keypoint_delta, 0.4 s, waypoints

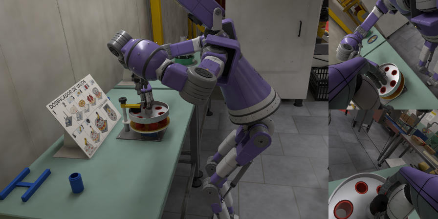R -121 544 1213, 0 100 1, 34 1 -94, 32, tips 14 23 125, 24 69 125, 7 70 125, -10 43 56. L -118 379 995, 0 100 -1, -23 -1 -97, 45, tips 15 -17 124, 23 -77 125, 6 -77 125, -10 -40 66. Base. Camera 713, -3 43 90, 100 8 0

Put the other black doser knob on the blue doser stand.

R500502502535501481465499512t503515497i499495499m499493498r500500500 L499500500502500504500500495t500500500i500500500r500500500 B500500500
